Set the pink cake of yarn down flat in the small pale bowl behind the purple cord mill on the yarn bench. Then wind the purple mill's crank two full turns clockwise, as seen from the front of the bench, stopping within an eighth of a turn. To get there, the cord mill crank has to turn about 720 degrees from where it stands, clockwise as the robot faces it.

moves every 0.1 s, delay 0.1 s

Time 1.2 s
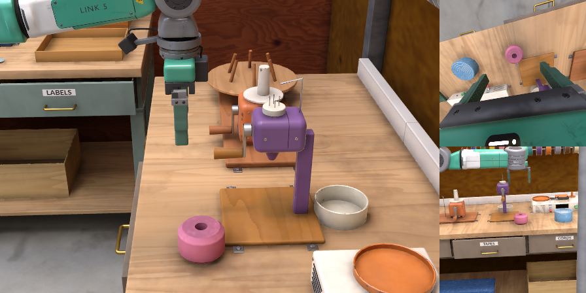C530 R484617473500600500497500600110e398570474

hold
R499501499500499500500
R496503498500497500500
R490508495501492500500e489499498
R483514492501486500500e481496497
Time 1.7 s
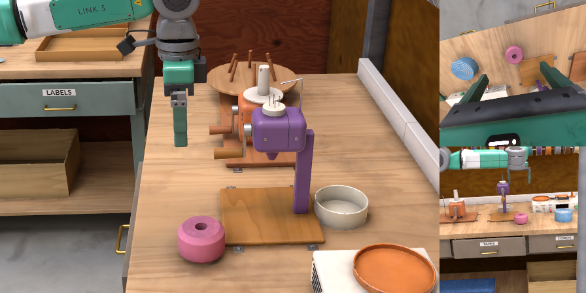C530 R482619472500600501491499600110e396570474

R476520489502480499500e475492496
R468526489503476499500e468492496
R460530488504473499500e461494498
R453533490505471498500e458492499
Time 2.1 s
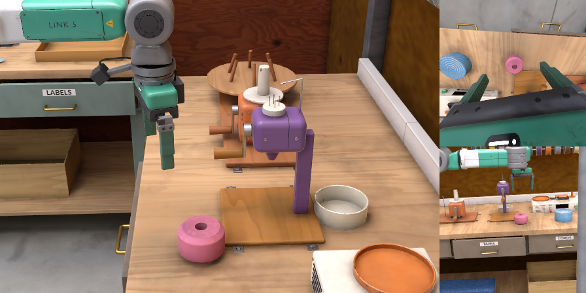C530 R469629467500600504459496591110e383567473

R448535492506470497500e454490501
R443537495507470496500e452494504
R442534499507471495500
R442534503507474494500
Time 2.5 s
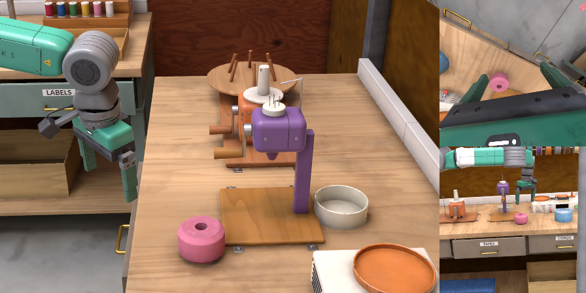C530 R446644465502599514425493565110e362566475

R444531507507476493500
R450526509506480493500
R459521510504484494500
R467516509503487495500
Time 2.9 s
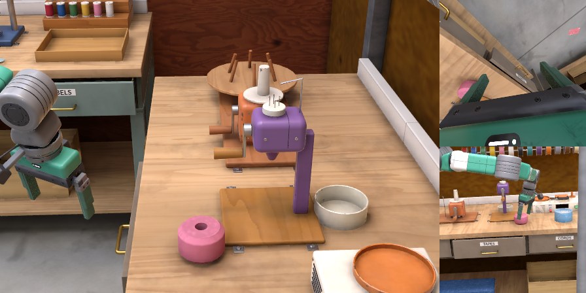C530 R425656469507597523408497540110e342576483

R476511507502491496500e495453499
R486506504501495497500
R494500498500499499500
hold
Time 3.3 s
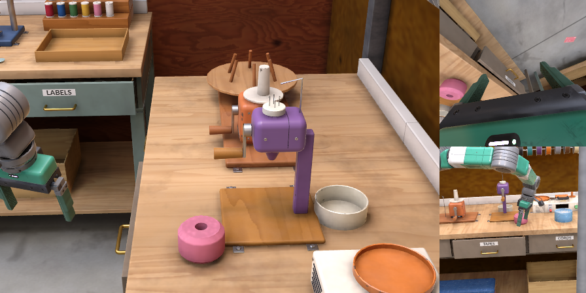C530 R418659471509596526405500531110e340564483

hold
hold
hold
hold
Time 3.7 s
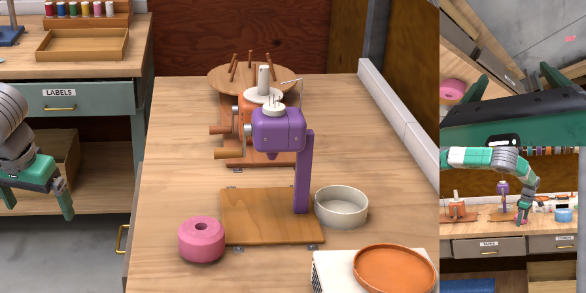C530 R418659471509596526405500531110e340564483

hold
hold
B506500500
B517500500
B530500500
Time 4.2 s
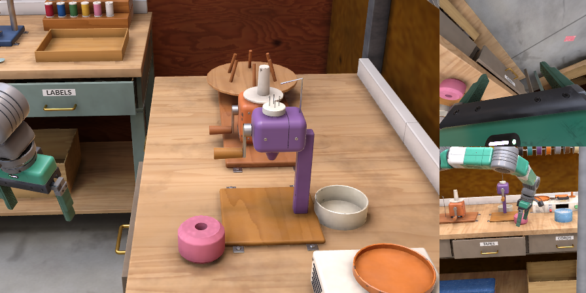C530 R420659471509596526405500531110e343564483

B542500500
B551500500
B558500500
B563500500
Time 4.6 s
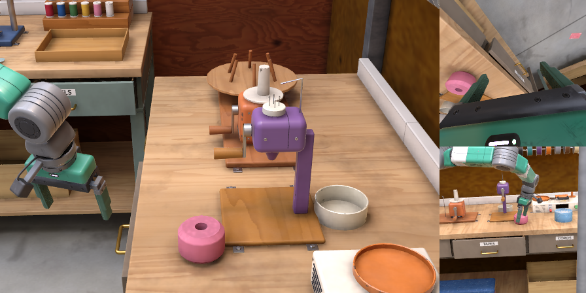C530 R441659472509596526405500531110e363564484

Re510483495 B567500500
Re510483495 B567500500
Re510483495 B564500500
B558500500
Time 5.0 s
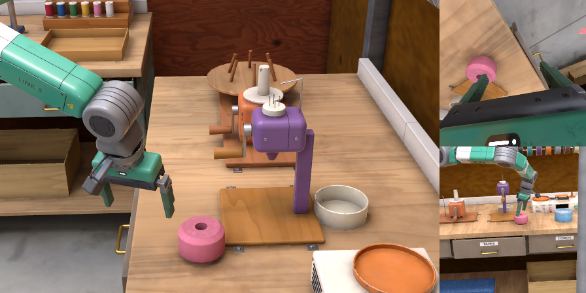C530 R470659473509596526405500531110e391564485

B551500500
B543500500
B532500500
B520500500
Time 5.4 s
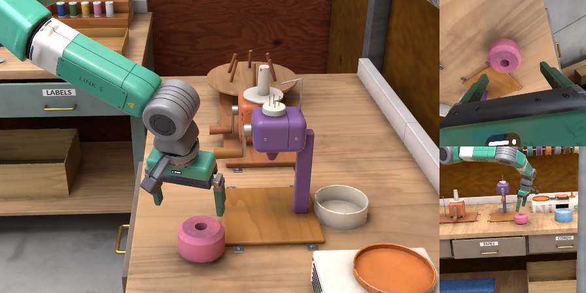C530 R489659473509596526405500531110e410564485

B508500500
hold
hold
hold
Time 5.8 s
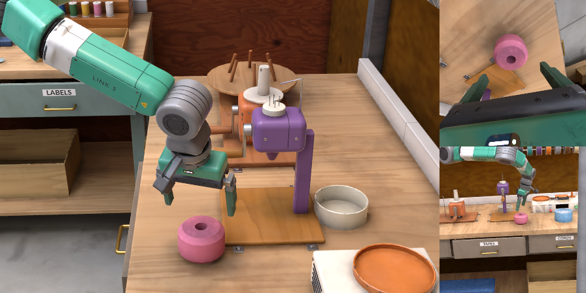C530 R490659473509596526405500531110e412564485

hold
hold
R500509500
R500519500
R501528500
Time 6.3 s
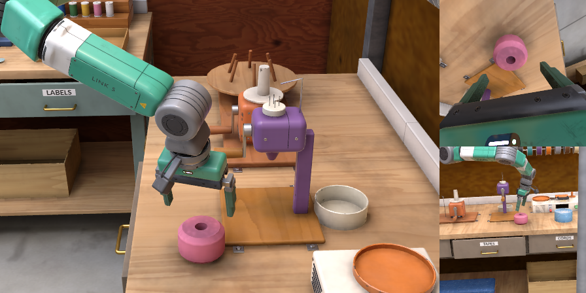C530 R490661473509596526405500531110e413567485

R501532499
R501526499e507515498
R499517499e504508499
R499508499
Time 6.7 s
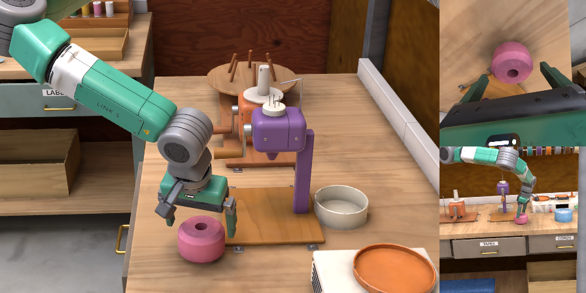C530 R491672473509596527405500531110e415574484

hold
hold
R500500500500500500464
R500500500
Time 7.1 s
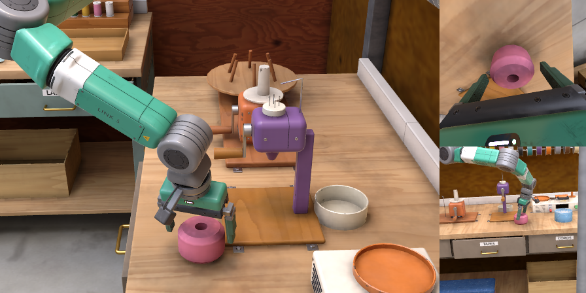C530 R491674473509596526405500531110e415574484

hold
hold
hold
hold
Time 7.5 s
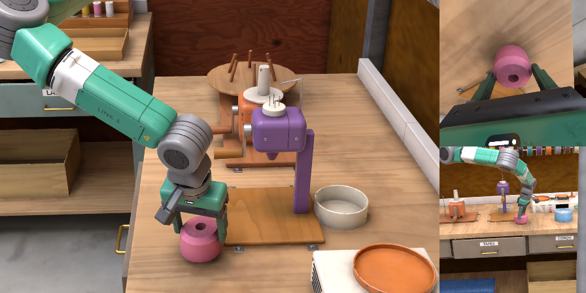C530 R491674473509596526405500531076e415574484

R500500500500500500497
hold
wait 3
R500492500
R500483500
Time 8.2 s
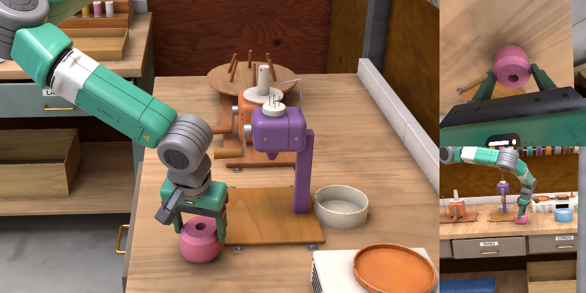C530 R491673473509596526405500531075e415573484

R500474500
R500469500e495479501
R500475500
R500483499
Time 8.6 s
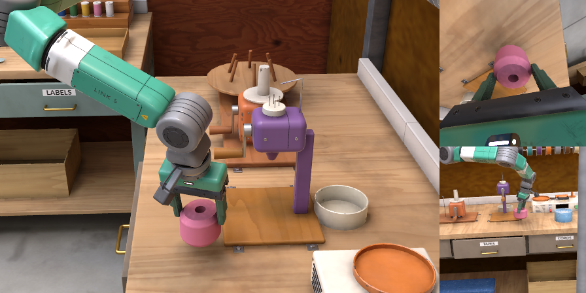C530 R491662473509596526405500531075e413566485

R500492500
hold
hold
hold
R509500500500497500500
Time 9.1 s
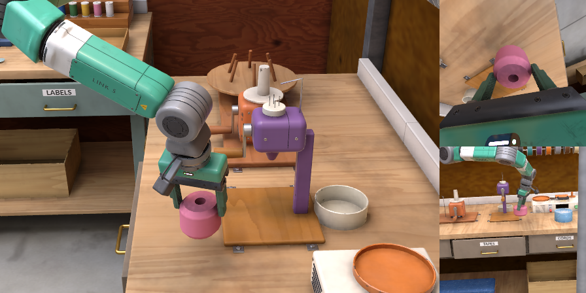C530 R491660473509596526405500531075e413565485

R519499500500494500500
R532498501500490500500
R539498501500486500500e539502485
R543498501500483500500
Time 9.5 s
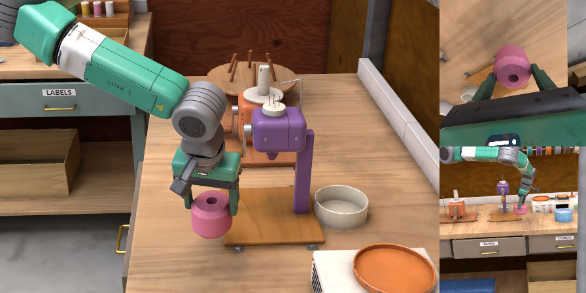C530 R500659473506596527402500521075e424567480

R542497500500481500500
R539498501500481500500
R537498501499482500500e543503493
R536498500499482500500e541502496
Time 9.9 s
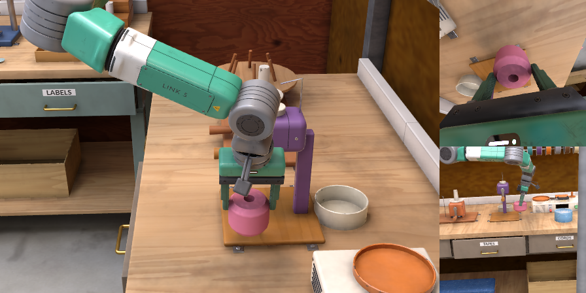C530 R517658473498596528400500494075e442569476

R536497500500481499500e541504498
R534498500500481499500e540503500
R534499501500481500500e541504502
R535498500499482500500e541503504
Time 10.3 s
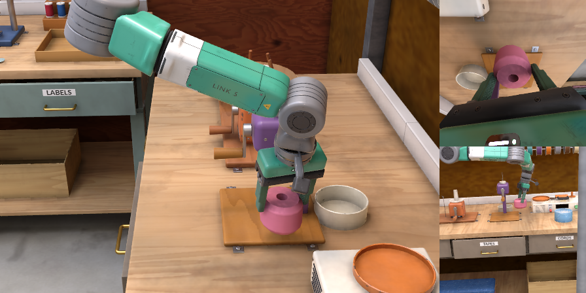C530 R532658473491596526406500467075e460571476

R535498500499482500500e542502506
R536498500500482500500e543502509
R539497501500481500500
R540498506500481500500
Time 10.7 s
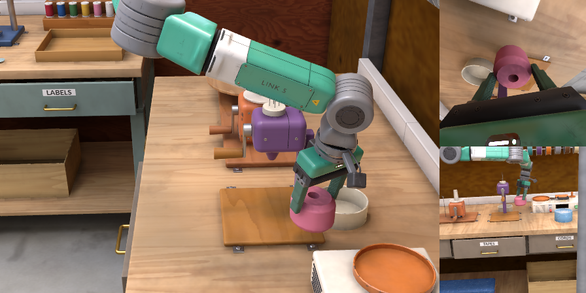C530 R547657473484596523417500443075e479572479

R539499515500482500500
R533499528499484499500
R524499541499486499500e524496510
R510501548500492500500e510495504
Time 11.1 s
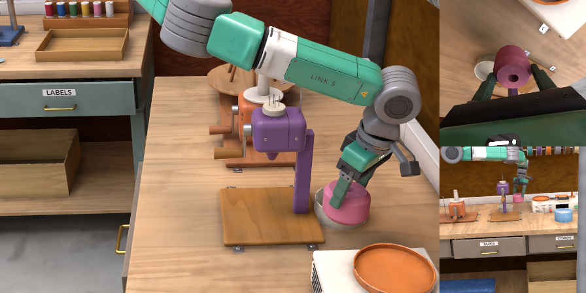C530 R562656481480596518434500425075e493573485

R502502549500497500500e501497500
R497504540e498500499
R498505530e499501500
R499506516e501503501
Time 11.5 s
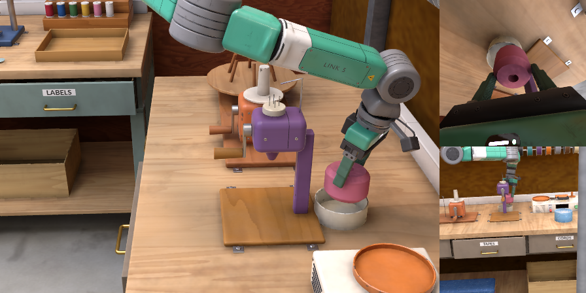C530 R563657500479596517438500421075e494573485

R499506508
R500503503
R500501501
R500500500
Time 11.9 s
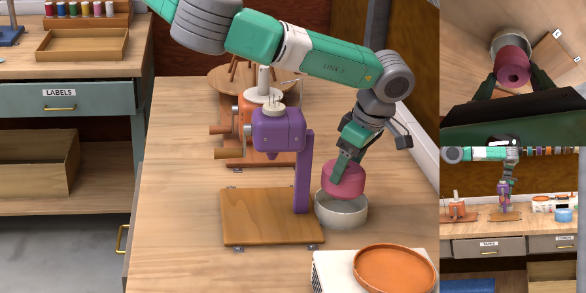C530 R563659503478596517438500421075e494574485

hold
R500501500
R501507500
R502513500
R501518501
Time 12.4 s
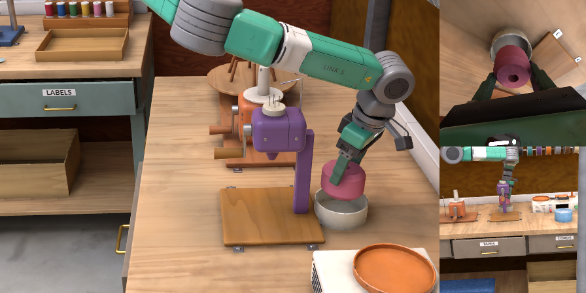C530 R563661503478596517438500421075e495575486

R501521500
R500522500
R500519500e504508504
R500514500
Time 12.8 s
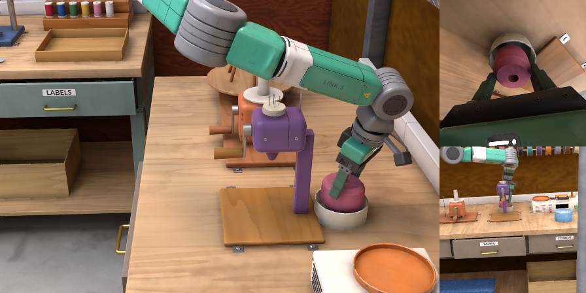C530 R563670503478596517438500421075e496581488

R500509499500500500528
R500505500
hold
hold
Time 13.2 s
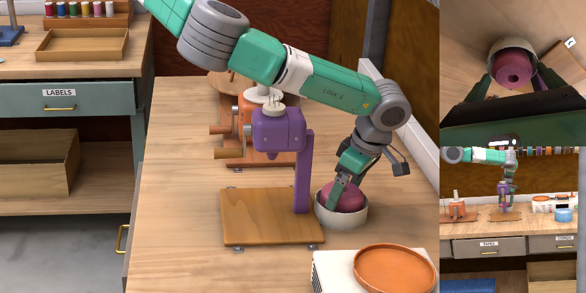C530 R563673503478596517438500421103e497582488

hold
hold
R500492500
R500483499
R500471496
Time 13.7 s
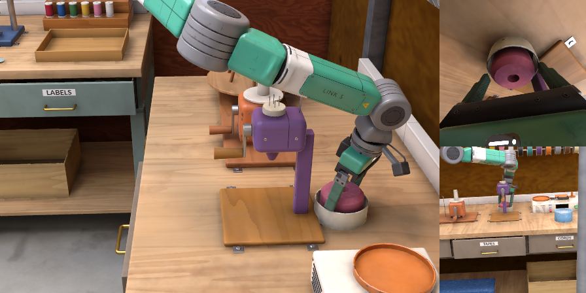C530 R563671503478596517438500422103e496580488

R500464491500499499484e493478492
R502465476499497497500e491477492
R503471461498496494473e486482491
R503477453497493491500e481487490
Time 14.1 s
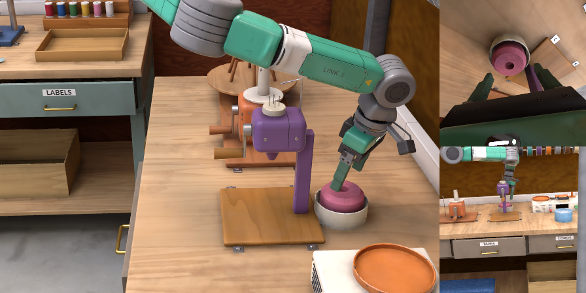C530 R564657496481597515440501420076e492572484

R502482451496491488481e478489489
R499483450496491487500e475489489
R495485452496492488500
R491490461497494491500
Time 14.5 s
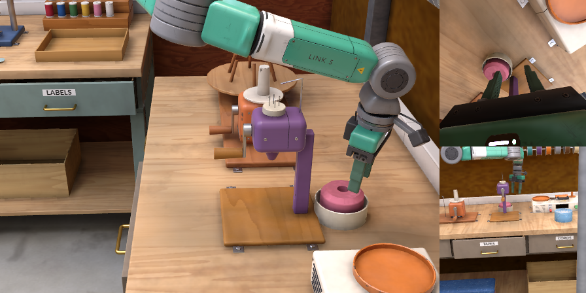C530 R564649476496600509451506413048e482567480

R491495474498496494500
R495497487
hold
hold
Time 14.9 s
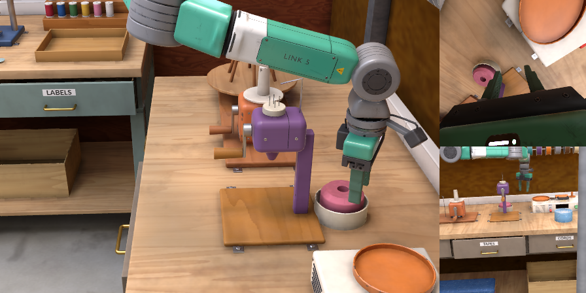C530 R561647466503600507456507411048e477568478

R500500500
B499500500
B493500500
B483500500
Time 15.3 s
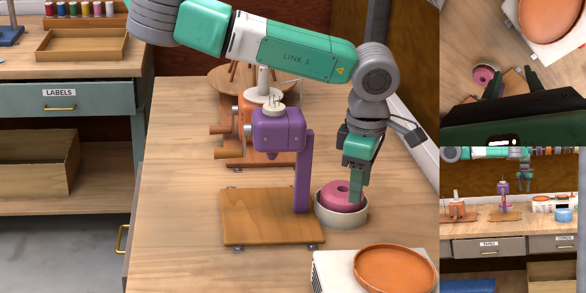C530 R560647466503600506456507411048e476567478

B470500500
B458500500
B448500500
B441500500
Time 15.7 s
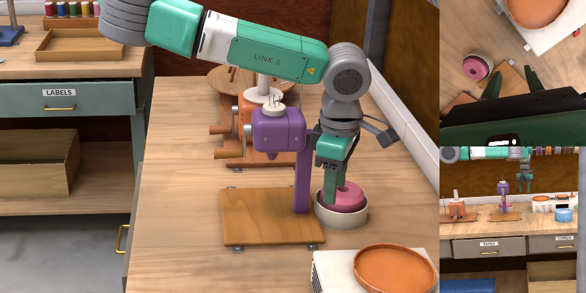C530 R544647465503600506455507411048e460567478

B437500500
B434500500
B434500500
B438500500
